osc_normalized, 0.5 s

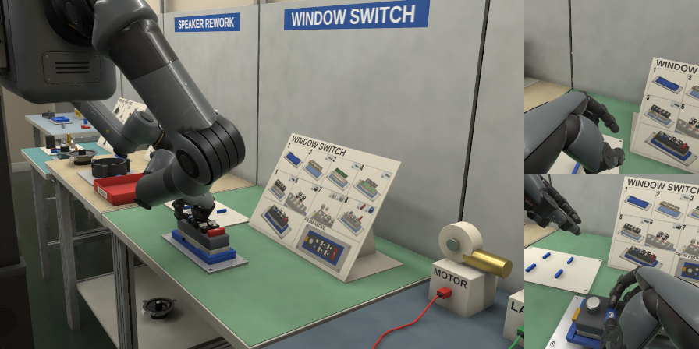R 359 45 80, 2 48 -88, 99 -13 -5, 7, tips 17 29 108, 25 59 110, 6 45 63, -14 43 56. L 462 150 172, 35 -61 -71, -87 -50 0, 12, tips 17 -27 123, 25 -66 125, 6 -44 75, -13 -41 66. Base. Camera -178 -1046 521, 55 79 -26, 82 -57 2

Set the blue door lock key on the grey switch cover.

[0.000, 0.000, 0.000, 0.000, 0.000, 0.000, 0.66, -0.007, -0.061, 0.006, 0.007, 0.072, 0.008, 0.000, 0.000, 0.013, -0.001, -0.007, 0.012, 0.000, 0.000, 0.000, 0.000, 0.000, 0.000, 0.76, 0.000, 0.000, 0.000, 0.000, 0.000, 0.000, 0.000, 0.000, 0.000, 0.000, 0.000, 0.000, 0.000, 0.000, 0.000]
